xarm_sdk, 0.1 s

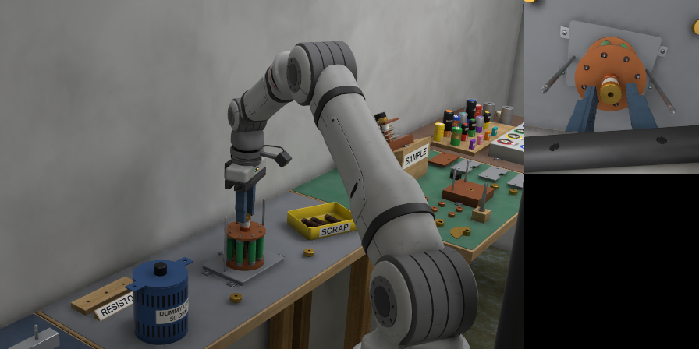R 554 -459 928, 0 0 -100, -6 100 0, 32. Camera -109 852 1603, 40 -84 -37, -90 -44 4
arm.set_servo_cartesian([554.0, -459.2, 928.2, -180.0, -0.2, -176.3])
arm.set_gripper_position(245)

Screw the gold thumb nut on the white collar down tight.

arm.set_servo_cartesian([553.2, -459.5, 928.0, -180.0, -0.2, -146.3])
arm.set_gripper_position(299)
